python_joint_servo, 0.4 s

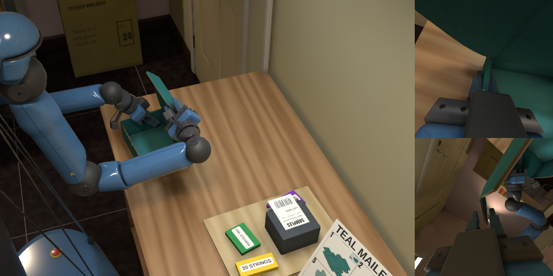R joints 26 7 99 89 -102 61, 496 -177 256, 27 96 -8, -70 14 -70, 26. L joints -28 1 95 -12 -61 19, 532 25 32, 59 -10 -80, -19 -98 -1, 13. Torso joints 711. Base. Camera -157 -1283 1331, 42 59 -69, 81 -59 -2
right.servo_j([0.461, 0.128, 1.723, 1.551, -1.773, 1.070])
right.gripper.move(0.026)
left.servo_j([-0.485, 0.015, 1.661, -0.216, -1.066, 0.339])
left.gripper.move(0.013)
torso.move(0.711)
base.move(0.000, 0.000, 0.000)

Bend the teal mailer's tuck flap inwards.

right.servo_j([0.440, 0.160, 1.684, 1.546, -1.766, 1.062])
left.servo_j([-0.472, 0.032, 1.641, -0.217, -1.063, 0.343])
left.gripper.move(0.006)
